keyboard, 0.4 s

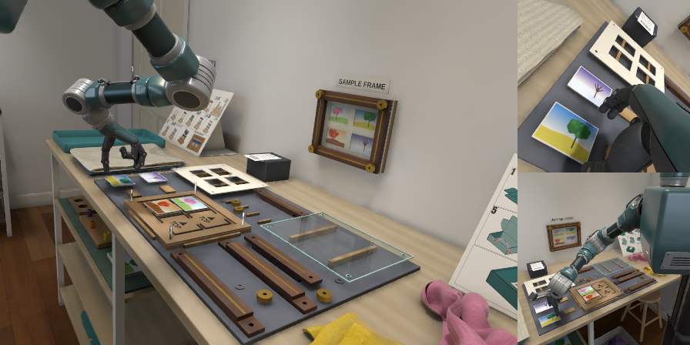R -362 315 1050, 0 100 0, 81 0 59, 68, tips 15 5 124, 24 89 126, 7 88 125, -10 40 66, -21 39 59. Base. Camera 1188, 3 27 96, 100 -10 0

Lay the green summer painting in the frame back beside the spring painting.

> f9 w1
